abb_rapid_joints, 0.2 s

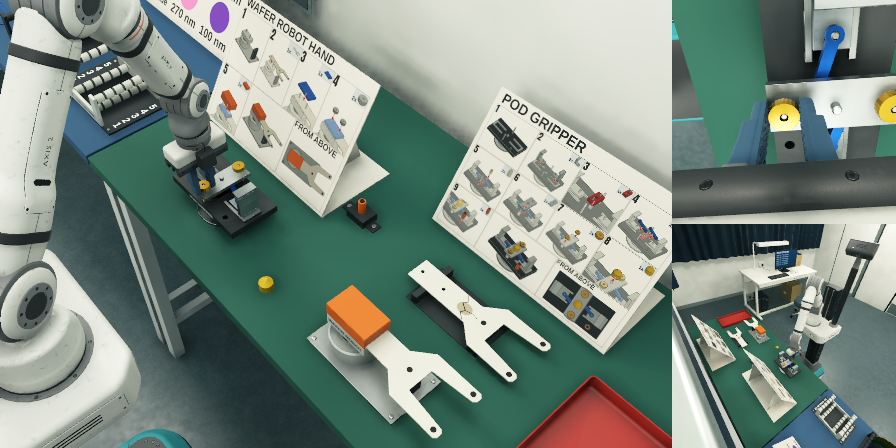R joints -25 35 118 -1 26 114, 481 192 92, 0 0 -100, 100 1 0, 24. Torso joints 605. Base. Camera 24 -737 1142, 42 49 -76, 75 -66 0
MoveAbsJ [-24.6,35.4,118.0,-0.5,26.5,114.5], vmax, fine, tool0;
g_MoveTo 23.7;
Set_torso [605.1];
Set_base [0.0,0.0,0.0];

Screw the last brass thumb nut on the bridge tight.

MoveAbsJ [-24.5,35.4,118.0,-0.5,26.6,141.8], vmax, fine, tool0;
g_MoveTo 0.0;
